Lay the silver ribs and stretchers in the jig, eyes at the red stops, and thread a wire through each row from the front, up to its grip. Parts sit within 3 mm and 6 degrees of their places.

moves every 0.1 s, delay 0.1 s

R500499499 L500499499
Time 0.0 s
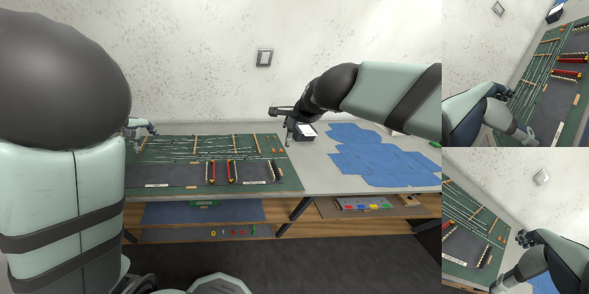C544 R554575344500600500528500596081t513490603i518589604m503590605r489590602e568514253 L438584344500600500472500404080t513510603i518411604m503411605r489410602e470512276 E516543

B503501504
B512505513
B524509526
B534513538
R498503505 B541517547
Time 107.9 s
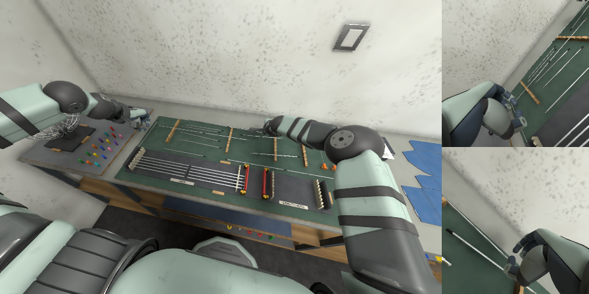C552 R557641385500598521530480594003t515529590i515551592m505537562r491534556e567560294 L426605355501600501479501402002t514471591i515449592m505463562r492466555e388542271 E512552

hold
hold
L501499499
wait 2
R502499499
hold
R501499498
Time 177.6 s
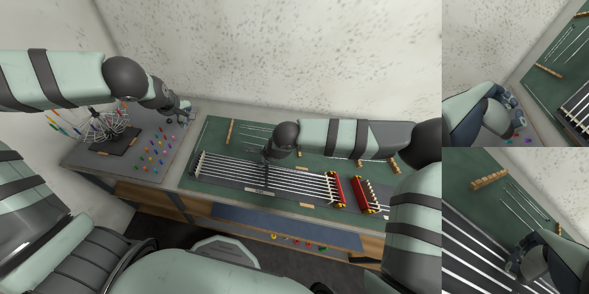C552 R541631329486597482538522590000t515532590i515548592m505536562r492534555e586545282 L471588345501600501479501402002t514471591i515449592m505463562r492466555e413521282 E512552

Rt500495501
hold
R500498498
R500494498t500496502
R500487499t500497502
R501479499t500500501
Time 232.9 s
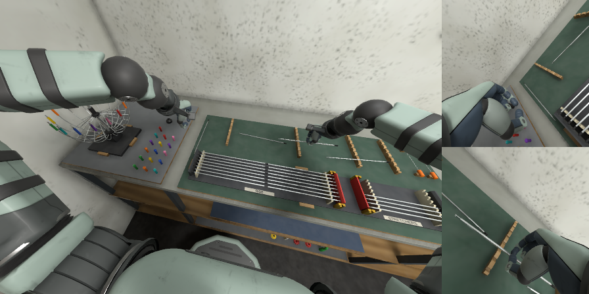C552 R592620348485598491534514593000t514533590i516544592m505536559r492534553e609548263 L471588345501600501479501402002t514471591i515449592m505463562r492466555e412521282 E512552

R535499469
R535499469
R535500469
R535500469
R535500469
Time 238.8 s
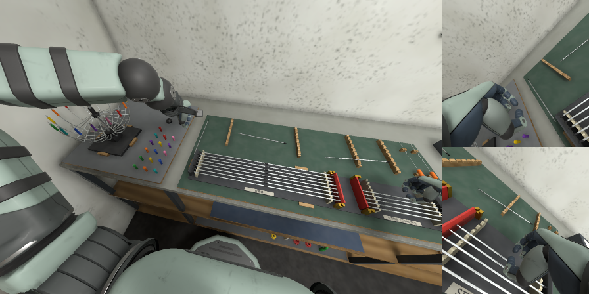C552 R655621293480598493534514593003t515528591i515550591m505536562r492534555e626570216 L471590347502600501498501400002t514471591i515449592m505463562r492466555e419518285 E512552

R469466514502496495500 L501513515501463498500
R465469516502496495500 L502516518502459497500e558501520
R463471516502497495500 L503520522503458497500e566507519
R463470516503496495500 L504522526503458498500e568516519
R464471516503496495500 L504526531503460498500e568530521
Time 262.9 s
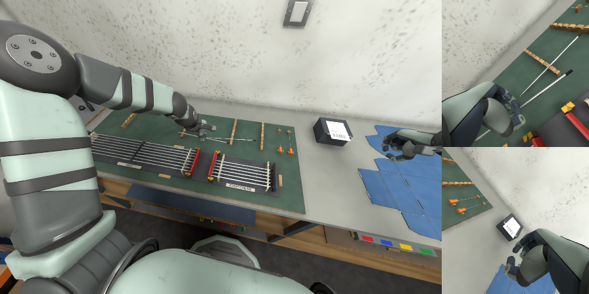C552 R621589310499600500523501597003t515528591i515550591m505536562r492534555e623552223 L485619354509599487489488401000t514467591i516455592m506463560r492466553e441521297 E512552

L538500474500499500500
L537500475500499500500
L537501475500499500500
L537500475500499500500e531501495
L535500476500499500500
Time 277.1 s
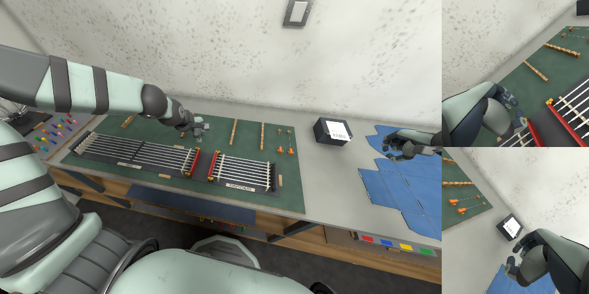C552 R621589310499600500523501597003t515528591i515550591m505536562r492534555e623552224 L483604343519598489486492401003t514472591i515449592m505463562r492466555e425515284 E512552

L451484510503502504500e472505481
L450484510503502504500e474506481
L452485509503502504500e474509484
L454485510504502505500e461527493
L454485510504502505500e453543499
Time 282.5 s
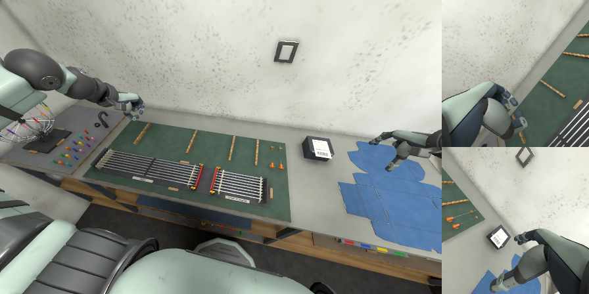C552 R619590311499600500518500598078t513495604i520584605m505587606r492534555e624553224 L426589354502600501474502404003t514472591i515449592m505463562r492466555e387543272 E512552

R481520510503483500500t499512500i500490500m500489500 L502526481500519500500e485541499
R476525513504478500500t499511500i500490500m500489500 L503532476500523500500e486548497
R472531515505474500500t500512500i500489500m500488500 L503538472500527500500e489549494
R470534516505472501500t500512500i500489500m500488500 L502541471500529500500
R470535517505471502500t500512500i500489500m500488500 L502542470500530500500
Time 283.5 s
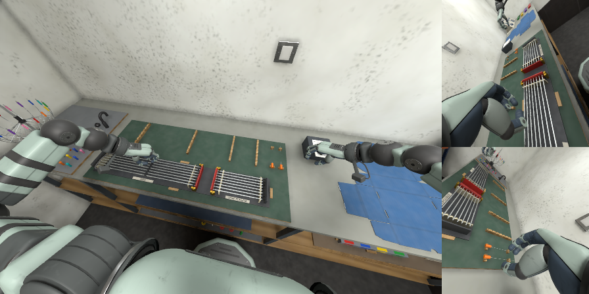C552 R591625329487599511430483569023t512522605i520556606m505558605r492534555e624559240 L428629327501600500407501464003t514472591i515449592m505463562r492466555e377580264 E512552

R471535519503471504500m500498500r500500501 L500514489500511500500
R473534517503473504500t500502499i500498499r500500499 L500508492500506500500
R478533514502478504500t500501500i500499500r500500501 L500503496500503500500
R484533510501484503500
R491531505501490502500i500501500 L500499498
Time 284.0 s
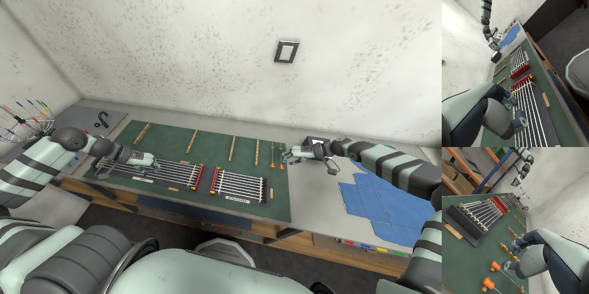C552 R576645339475597506407475527019t512524604i520554605m505556605r492534555e613568266 L429635323501600500402501478003t514472591i515449592m505463562r492466555e377581263 E512552

R497528501
R500520499
R500512498
R500505499 L501499499
R500501499500500500500
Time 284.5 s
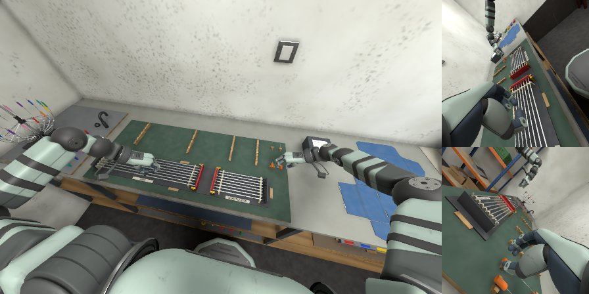C552 R574657340474596505406473521019t512524605i520555605m505555605r492534556e607578274 L429635323501600500402501478003t514472591i515449592m505463562r492466555e377581263 E512552

hold
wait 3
R502499499
L500499499
hold
hold
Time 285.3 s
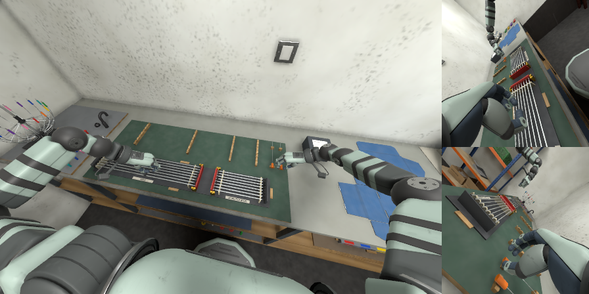C552 R575656340474596505406473521019t512524605i520555605m505555605r492534556e607578274 L429635323501600500402501478003t514472591i515449592m505463562r492466555e377581263 E512552

R501502499
R501505499
R500510500
R500514501501499501500
R500514501
R501512500501500500500
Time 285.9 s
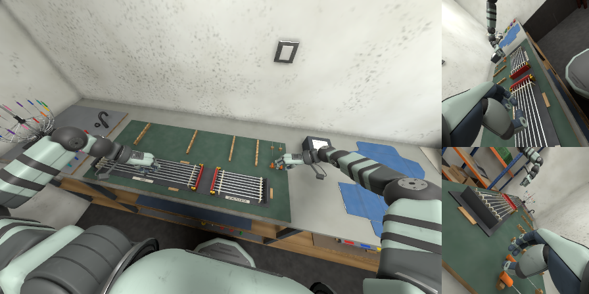C552 R575661340473596505406473520019t512524605i520555605m505555605r492534556e605582275 L429635323501600500403501478003t514472591i515449592m505463562r492466555e377581263 E512552

R501508502
R501504504
R502501505
R502499505
R501499504
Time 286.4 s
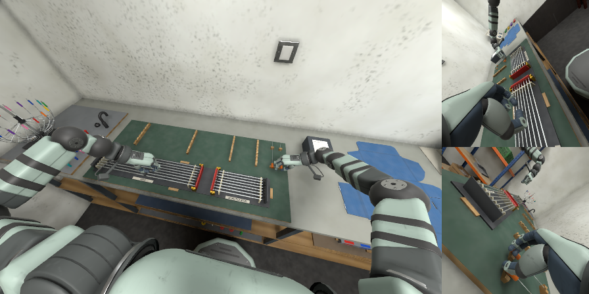C552 R575665342473596506406473520019t512524605i520555605m505555605r492534556e602587277 L429635323501600500402501478003t514472591i515449592m505463562r492466555e377581263 E512552

R501499503
hold
hold
R501498499
R503496498
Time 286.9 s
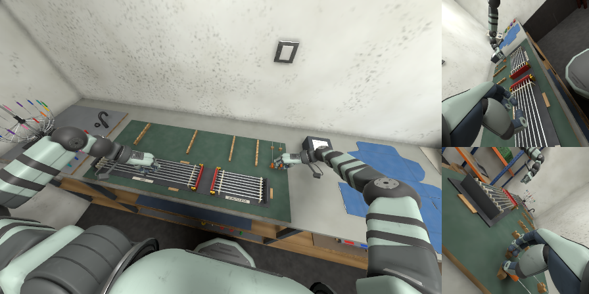C552 R576665344473596506406472520019t512524605i520555605m505555605r492534556e601588278 L429635323501600500402501478003t514472591i515449592m505463562r492466555e377581263 E512552

R506495499
R508496502
R508498505
R507499507
R506500508
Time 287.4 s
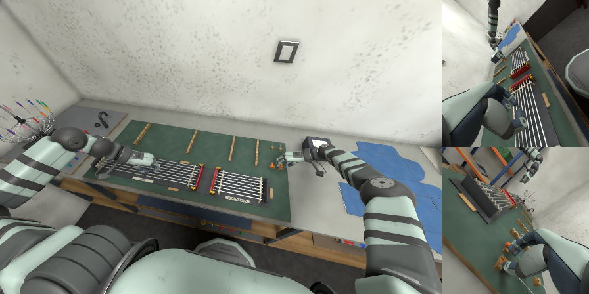C552 R579663346473596506406472520019t512524605i520555605m505555605r492534556e599589279 L429635323501600500403501478003t514472591i515449592m505463562r492466555e377581263 E512552

R503501508
R501504504
R500505501
R500505499
R500504498
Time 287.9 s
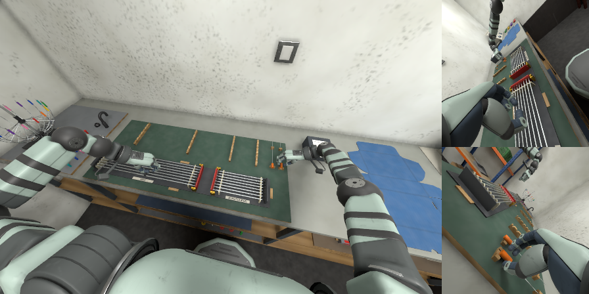C552 R580665349473596506406472520019t512524605i520555605m505555605r492534556e591597282 L429635323501600500402501478003t514472591i515449592m505463562r492466555e377581263 E512552

hold
hold
R500499498
Rt500504500i500497500m500496500
Rt500505500i500496500m500495500
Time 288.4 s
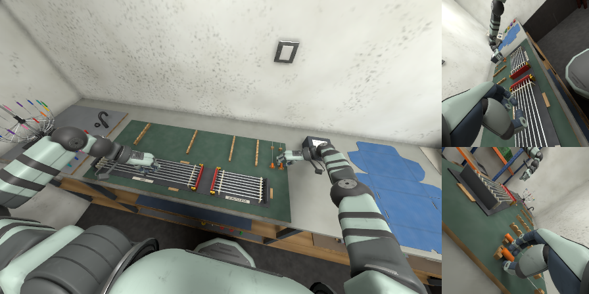C552 R580666349473596506406472520019t512524605i520555605m505555605r492534556e588600283 L429635323501600500403501478003t514472591i515449592m505463562r492466555e377581263 E512552

Rt500505500i500496500m500495500
Rt500505500i500496500m500495500
R500499497t500505500i500496500m500495500
Rt500500499i500495500m500499500e502497501
Rt500504499i500499500m500498499
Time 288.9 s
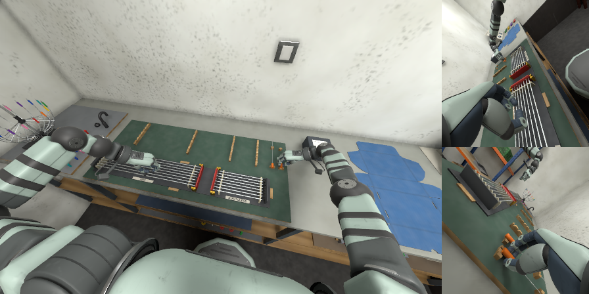C552 R580666349473596506406472520009t512529605i520550606m505550606r492534556e588600283 L429635323501600500403501478003t514472591i515449592m505463562r492466555e377581263 E512552

Rt501507498i500498499m500496498r500500498
Rt501508498i499499499m500497498
Rt501508498i499497499m500496498r500500497
hold
Rt501507498r500500498
Rr500500498
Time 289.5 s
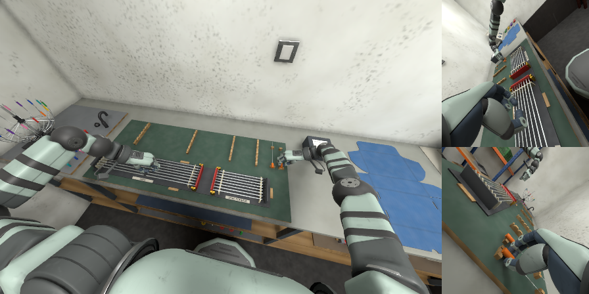C552 R580666349473596506406472520008t513529605i520550606m506550606r492534552e589598283 L429634323501600500402501478003t514472591i515449592m505463562r492466555e377581263 E512552

hold
hold
Rr500501498
R499499497
hold
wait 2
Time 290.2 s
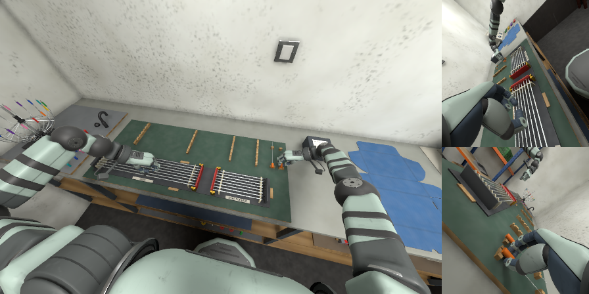C552 R580666349473596506406472520008t513529605i520550606m506550606r492535549e590598283 L429634323501600500403501478003t514472591i515449592m505463562r492466555e377581263 E512552

R500495498
R500491498
R500487498
R499483497
R498476496
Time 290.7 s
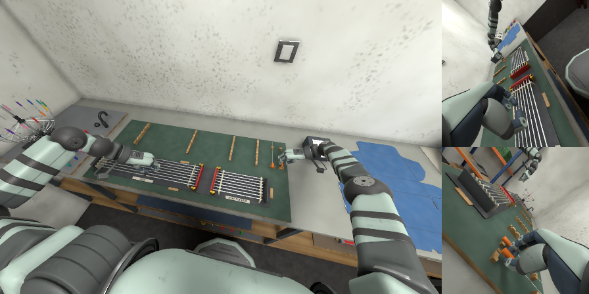C552 R580662349473596506406472520008t513529605i520550606m506550606r492535549e593593282 L429635323501600500402501478003t514472591i515449592m505463562r492466555e377581263 E512552

R495471495500500499500
R482476489499500498500
R469484482499500498500
R461492477499500497500
R457496475499500496500
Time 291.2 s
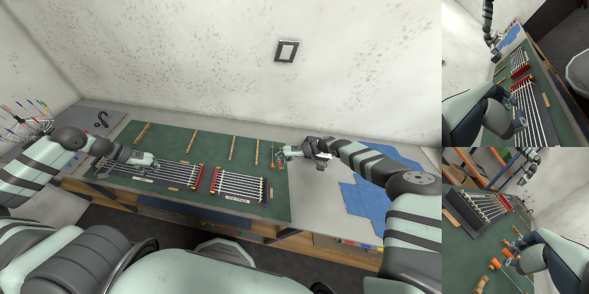C552 R571651344476597505405476521008t513529605i520550606m506550606r492535549e604577276 L429635323501600500402501478003t514472591i515449592m505463562r492466555e377581263 E512552

R456498474499500496500
R457498475499500497500
R457498476499499497500
R457498476499499496500
R458499475499500496500
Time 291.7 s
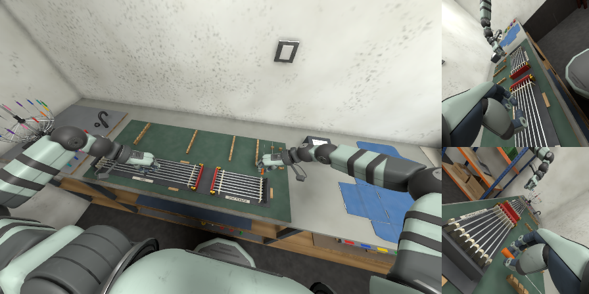C552 R547650331484599503404484521008t513529605i520550606m506550606r492535549e606568274 L429634323501600500402501478003t514472591i515449592m505463562r492466555e377581263 E512552

R458499475499500497500
R458498476499500497500
R458498476499500496500
R458499476499500496500
R459499476499500496500e479500516
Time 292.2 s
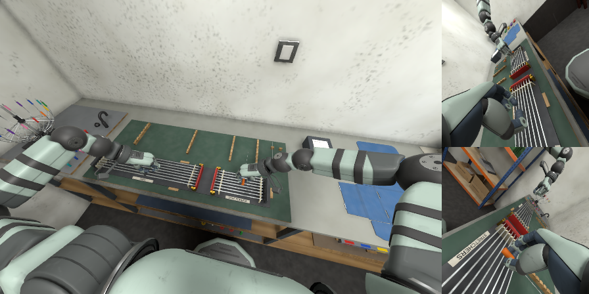C552 R523650318492600501403492521008t513529605i520550606m506550605r492535549e600564279 L429635323501600500402501478003t514472591i515449592m505463562r492466555e377581263 E512552

R460499475499500496500
R462499474500500497500
R465499473500500497500
R469500471
R473501469500500499500
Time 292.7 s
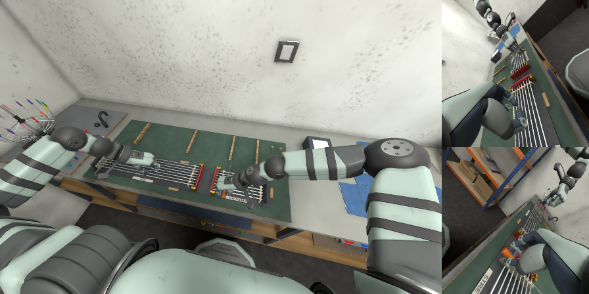C552 R502650305499600500402499522008t513529605i520550606m506550605r492535549e587563288 L429635323501600500403501478003t514472591i515449592m505463562r492466555e378581263 E512552

R478502468499500499500
R482502467e479506508
R484503467e482507507
R486503467e482507506
R487503467e479507506 Le500498501
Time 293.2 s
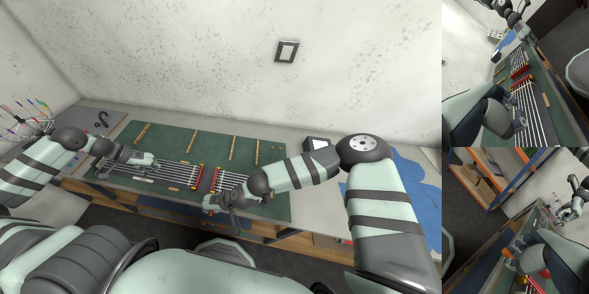C552 R490652287500600499402500522008t513529605i520550606m506550605r492535549e575565293 L429635323501600500402501478003t514472591i515449592m505463562r492466555e378581263 E512552

R488503467e477506506
R488503468e473507506
R488504469e472508505
R489505472e473509504
R494510480e483513502
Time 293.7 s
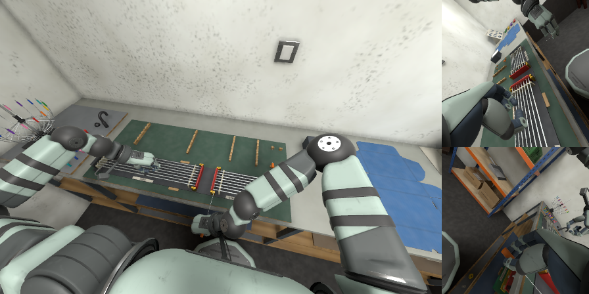C552 R483654270500600499402500522008t513529605i520550606m506550605r492535549e562568296 L429635323501600500403501478003t514472591i515449592m505463562r492466555e378580263 E512552

R498515491e493516502
R500513497e499514501
R501509499e501510500
R501505499e500504500
Re500501500
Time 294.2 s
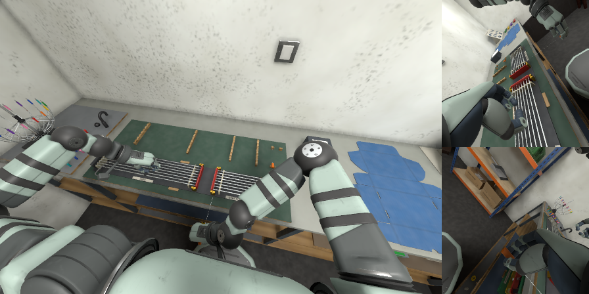C552 R481660266500600499402500522008t513529605i520550606m506550605r492535549e557575297 L429634323501600500403501478003t514472591i515449592m505463562r492466555e378580263 E512552

hold
hold
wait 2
R501500500
hold
R501500500
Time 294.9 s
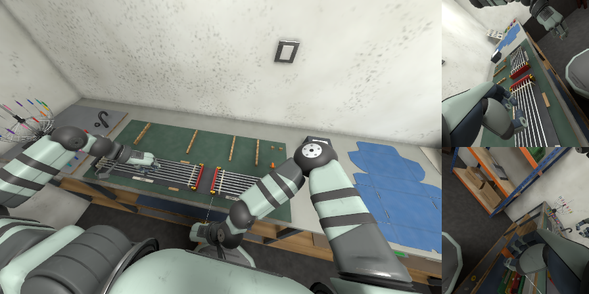C552 R482660267500600499402500522008t513529605i520550606m506550605r492535549e557576297 L429635323501600500403501478003t514472591i515449592m505463562r492466555e378580263 E512552

hold
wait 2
R501500500
R501501502500499499500
R501502504499498500500
R501502505498498500500
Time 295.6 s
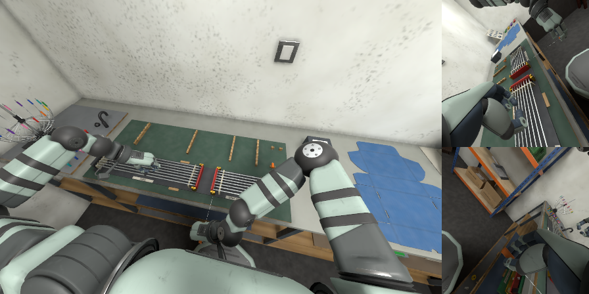C552 R482661268500600499402501520008t513529605i520550606m506550605r492535549e558575297 L429635323501600500403501478003t514472591i515449592m505463562r492466555e378580263 E512552

R502502505
R501501503500499500500
hold
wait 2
R501500500
R501500501
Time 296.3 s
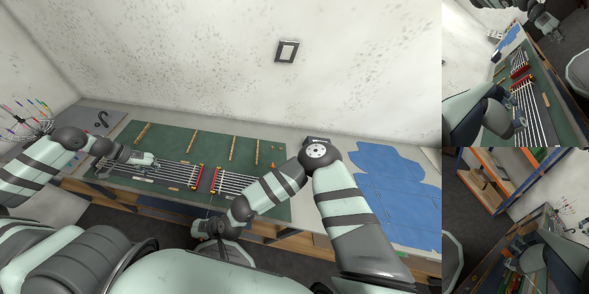C552 R482662270501600497402501519008t513529605i520550606m506550605r492535549e560576297 L429635323501600500403501478003t514472591i515449592m505463562r492466555e378580263 E512552

R501500501
R501499502499500501500
R501499503
R501500503
R501500502
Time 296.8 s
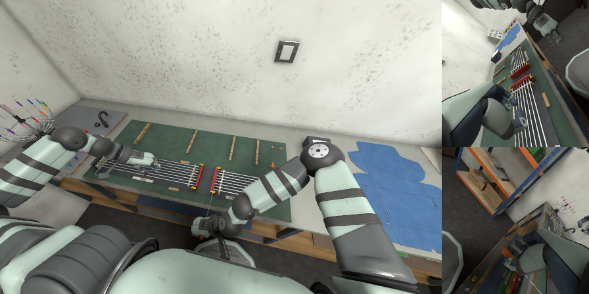C552 R482662271500600496402500519008t513529605i520550606m506550605r492535549e561576296 L429635323501600500403501478003t514472591i515449592m505463562r492466555e378580263 E512552

R501500502
R501499503
R501499503
R501500503
R502500503500499500500
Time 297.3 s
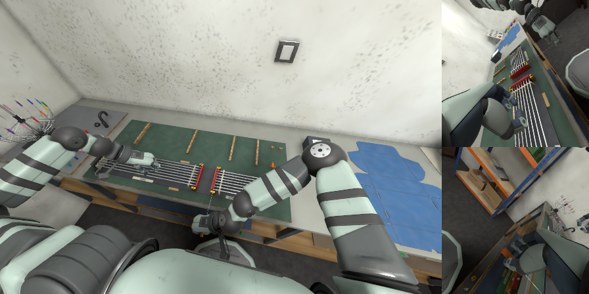C552 R482662273500600496402500519008t513529605i520550606m506550605r492535549e562575296 L429635323501600500403501478003t514472591i515449592m505463562r492466555e378580263 E512552

R502499503
R502499503
R501500503
R501500502
R501499502
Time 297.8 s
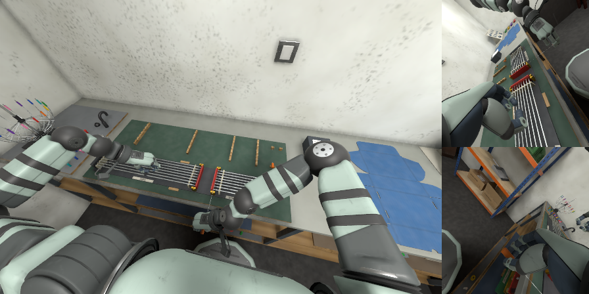C552 R483662276500600496402500518008t513529605i520550606m506550605r492535549e563575296 L429635323501600500403501478003t514472591i515449592m505463562r492466555e378580263 E512552

R502499503e505503499
R502500504e505503500
R502500504
R501499504
R501499504
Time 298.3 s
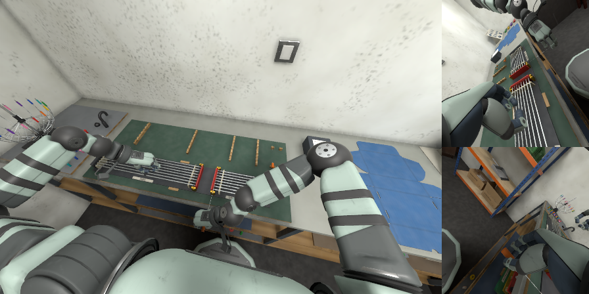C552 R483662278500600496402500518008t513529605i520550606m506550605r492535549e565575296 L429634323501600500403501478003t514472591i515449592m505463562r492466555e378580263 E512552

R502500504
R502500504
R502500504
R502499504
R501499504
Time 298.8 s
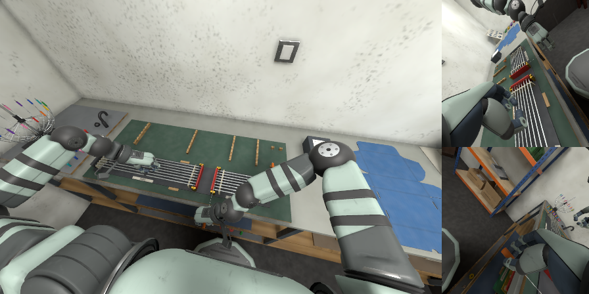C552 R484662281500600496402501518008t513529605i520550606m506550605r492535549e566574296 L429634323501600500403501478003t514472591i515449592m505463562r492466555e378580263 E512552

R501500504
R502500504
R502499504
R501499504
R501499503
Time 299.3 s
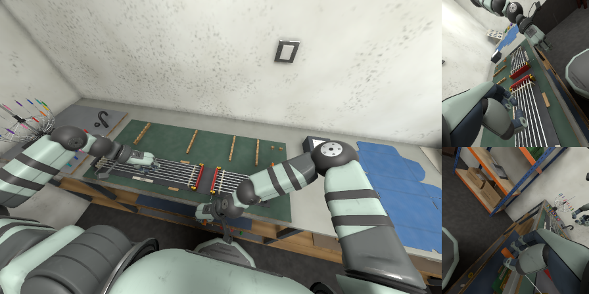C552 R485662283500600496402501518008t513529605i520550606m506550605r492535549e567574296 L429634323501600500403501478003t514472591i515449592m505463562r492466555e378580263 E512552

R502500504
R502500504
R502500504t500506499m499496499
R501499504
R501499503
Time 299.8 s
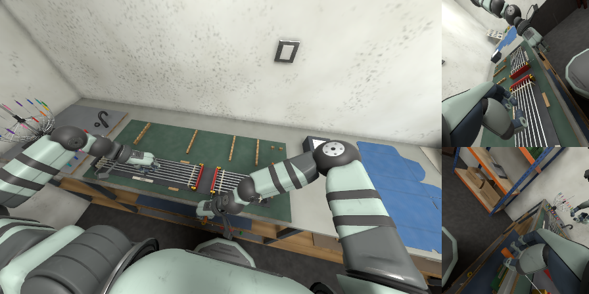C552 R485662286500600496402500518008t513529605i520550606m506550605r492535549e568573295 L429634323501600500403501478003t514472591i515449592m505463562r492466555e378580263 E512552

R502500502
R502500502
R501499501499500500500
hold
hold
